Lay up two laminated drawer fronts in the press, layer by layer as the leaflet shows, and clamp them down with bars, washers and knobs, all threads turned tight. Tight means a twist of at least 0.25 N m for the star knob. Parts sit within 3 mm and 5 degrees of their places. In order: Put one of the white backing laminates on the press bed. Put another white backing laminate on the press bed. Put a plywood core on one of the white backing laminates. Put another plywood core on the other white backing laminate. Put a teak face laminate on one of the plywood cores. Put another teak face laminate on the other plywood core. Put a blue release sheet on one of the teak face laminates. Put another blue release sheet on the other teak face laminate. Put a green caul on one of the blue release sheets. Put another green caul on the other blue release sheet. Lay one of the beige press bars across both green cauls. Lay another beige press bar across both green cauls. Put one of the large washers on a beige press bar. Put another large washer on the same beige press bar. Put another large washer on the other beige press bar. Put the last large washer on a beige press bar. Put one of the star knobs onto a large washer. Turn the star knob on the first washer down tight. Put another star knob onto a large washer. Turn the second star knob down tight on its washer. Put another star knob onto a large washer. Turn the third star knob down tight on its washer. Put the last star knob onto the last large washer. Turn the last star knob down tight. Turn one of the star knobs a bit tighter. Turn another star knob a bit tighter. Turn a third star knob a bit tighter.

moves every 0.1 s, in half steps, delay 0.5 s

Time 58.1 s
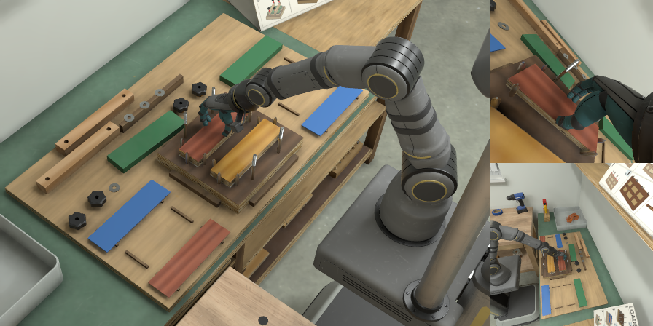C552 R499810520499600501420498560043t513512605i518567605m504568605e573715471

R480516360
R479526359
R479532359e491518419
R480536360e488524417
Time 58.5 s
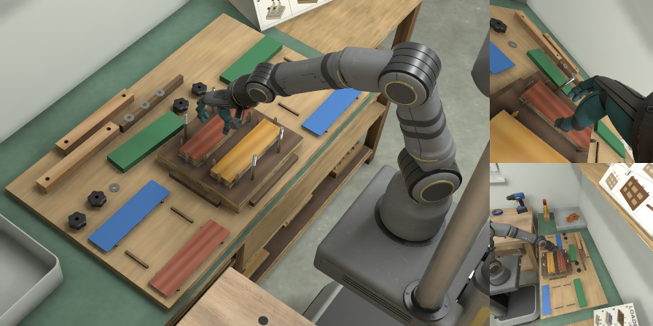C552 R497799508499600501420499560046t512510605i518569605m504569605e579712463

R480540360e489530414
R481540362e489534419
R481542362e489538420
R482542366497498499500e490542427
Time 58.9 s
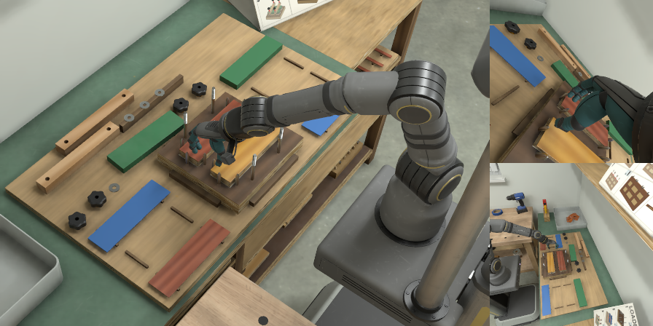C552 R493803485499600501420499560046t512510605i518569605m504569605e579713452

R484542383e490542436
R489540405e490538449
R492530439
R496518466
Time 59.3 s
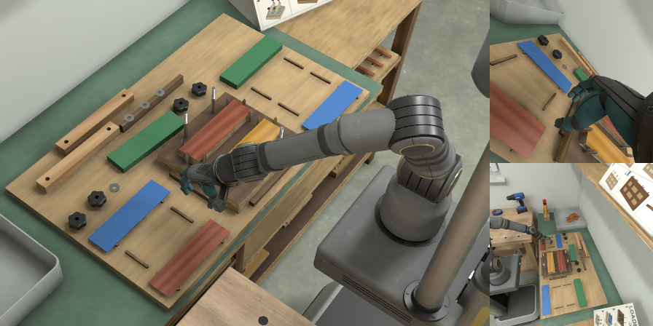C552 R490809462499600501420499560046t512510605i518569605m504569605e577719438

R497508486
hold
hold
hold
